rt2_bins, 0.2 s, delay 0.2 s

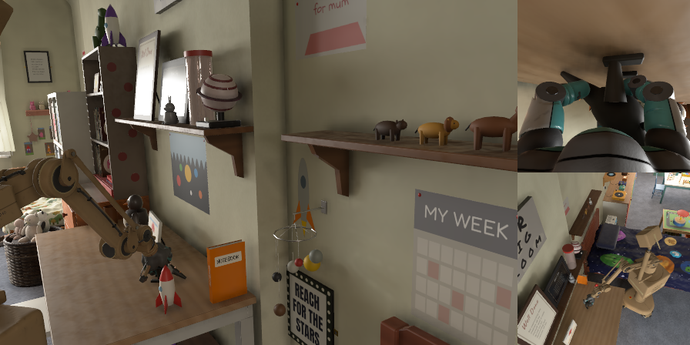R 123 797 774, 7 61 -79, -84 46 28, 50, tips 0 -32 117, 33 19 118, -32 18 118. Camera 838 -496 1391, -25 95 -18, 97 24 -4

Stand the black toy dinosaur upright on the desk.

0 128 128 128 128 128 128 87 128 112 129 144 137 130 113 138 130
